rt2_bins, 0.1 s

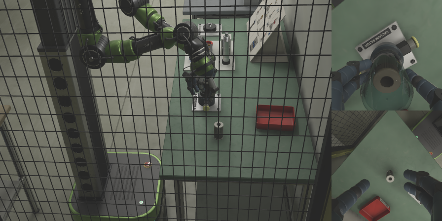R 479 -290 286, 0 -1 -100, -77 64 0, 55, tips 0 -37 145, 12 35 146, -12 35 146. L 486 20 108, 0 0 -100, 60 80 0, 52, tips 0 36 146, 12 -32 147, -12 -32 147. Base. Camera 527 -1562 1222, -11 78 -62, 99 9 -6

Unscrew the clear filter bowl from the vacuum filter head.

0 128 128 128 128 128 128 142 128 128 128 128 128 128 128 128 128 128 128 128 128 128 162 186 128 117 124 128 136 126 128 136 126 128 128 128
